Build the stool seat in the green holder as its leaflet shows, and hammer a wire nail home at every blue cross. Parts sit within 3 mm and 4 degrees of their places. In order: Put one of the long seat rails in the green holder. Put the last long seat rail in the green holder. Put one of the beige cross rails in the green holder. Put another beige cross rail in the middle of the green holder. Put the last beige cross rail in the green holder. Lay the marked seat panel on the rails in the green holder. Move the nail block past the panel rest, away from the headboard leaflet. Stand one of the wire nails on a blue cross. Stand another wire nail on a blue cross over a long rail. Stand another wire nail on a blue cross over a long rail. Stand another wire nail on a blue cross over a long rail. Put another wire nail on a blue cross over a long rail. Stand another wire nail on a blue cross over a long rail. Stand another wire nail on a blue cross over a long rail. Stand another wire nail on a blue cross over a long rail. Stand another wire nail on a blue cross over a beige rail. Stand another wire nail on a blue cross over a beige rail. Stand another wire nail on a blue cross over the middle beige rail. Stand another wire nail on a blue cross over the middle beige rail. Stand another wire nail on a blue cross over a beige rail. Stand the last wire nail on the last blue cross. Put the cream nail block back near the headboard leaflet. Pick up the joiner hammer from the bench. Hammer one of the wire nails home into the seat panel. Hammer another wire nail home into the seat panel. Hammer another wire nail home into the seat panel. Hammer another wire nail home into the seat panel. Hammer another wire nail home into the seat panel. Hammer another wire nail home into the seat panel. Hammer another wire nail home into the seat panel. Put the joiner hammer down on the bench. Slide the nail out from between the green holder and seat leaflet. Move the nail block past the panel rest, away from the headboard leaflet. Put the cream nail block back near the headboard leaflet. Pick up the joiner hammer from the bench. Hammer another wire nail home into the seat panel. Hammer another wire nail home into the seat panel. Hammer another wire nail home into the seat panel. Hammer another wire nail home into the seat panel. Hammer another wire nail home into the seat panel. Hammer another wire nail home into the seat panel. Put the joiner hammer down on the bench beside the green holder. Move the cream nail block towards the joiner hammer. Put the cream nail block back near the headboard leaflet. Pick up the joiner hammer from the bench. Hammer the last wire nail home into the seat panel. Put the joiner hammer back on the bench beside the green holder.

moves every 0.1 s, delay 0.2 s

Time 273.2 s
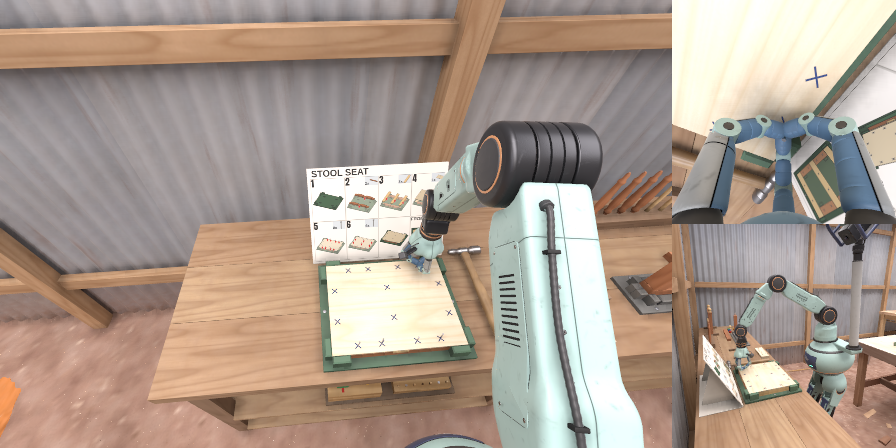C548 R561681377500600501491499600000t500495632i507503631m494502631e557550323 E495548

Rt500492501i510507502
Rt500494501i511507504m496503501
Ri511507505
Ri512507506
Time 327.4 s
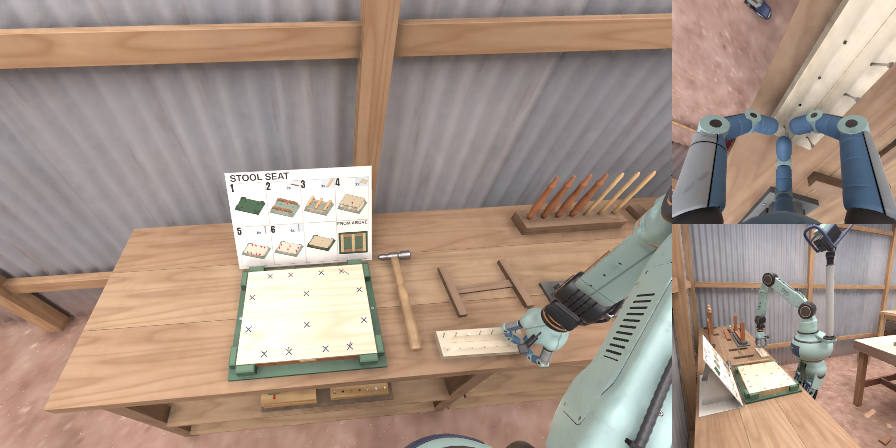C548 R618687320500600500492500600016t500484632i513508633m486508632e598541302 E495548

Rt500504500m504498500
Rt500504500i495497500m504498500
Rt500505500i496498500m504497500
Rt500500499i499499499m500499500
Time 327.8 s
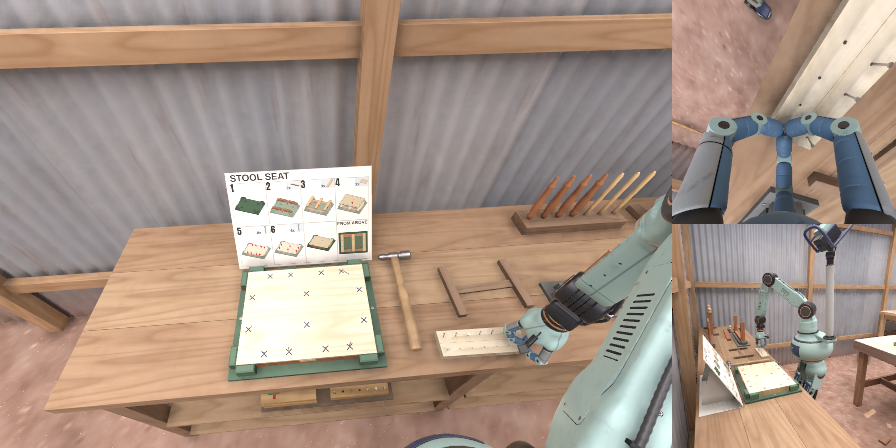C548 R618687320500600500492500600003t500491632i508504633m491505632e598541302 E495548

Rt500506494i490494490m510494491
Rt500513488i481489480m519490481
Rt500518485i477487474m524487474
Rm522488476
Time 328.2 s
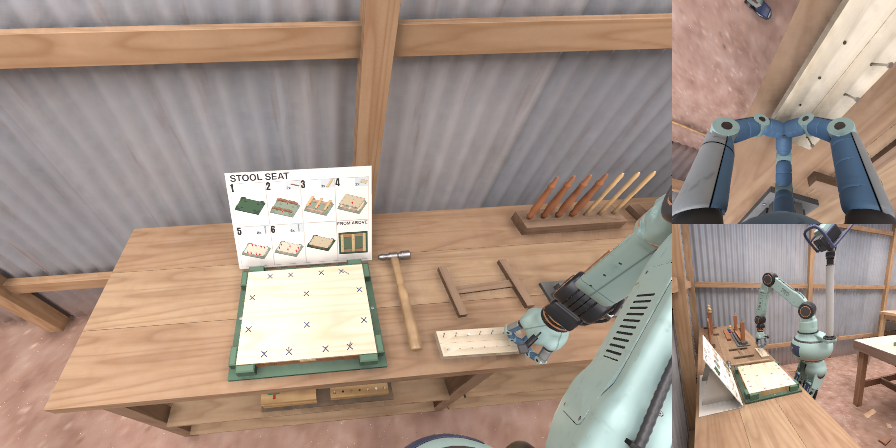C548 R618687320500600500492500600000t500493632i506503632m492504633e598541302 E495548

Rt500514488i480489480m519489481
R500499500t500512491i483490484m517491485
R500492500
R500484500
